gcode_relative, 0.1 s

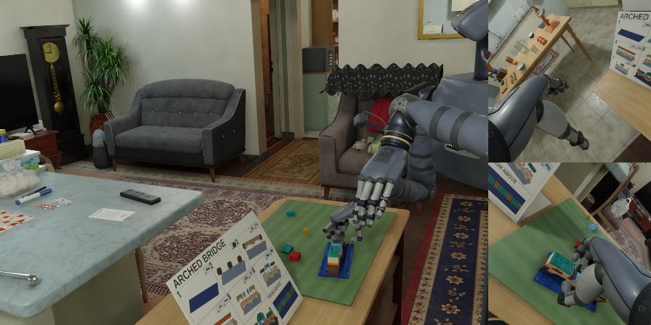R 375 -212 117, 0 0 -100, 80 -60 0, 25, tips 16 19 107, 16 75 108, 6 44 74, -10 40 66, -21 39 60. L 532 162 395, 0 0 -100, -91 -42 0, 96, tips 15 12 123, 21 -106 124, 4 -106 125, -13 -107 122, -28 -104 102. Base. Camera 1082 935 792, -31 -90 -29, -94 35 -6

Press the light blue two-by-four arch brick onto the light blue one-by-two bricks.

T1 G91 G1 X0.0 Y0.0 Z0.0 A0.0 B0.0 C0.0 S45.0
T1 M100 (thumb) 0.1 -9.6 6.4
T1 M100 (index) 1.9 10.9 5.8
T1 M100 (middle) -1.0 12.9 20.0
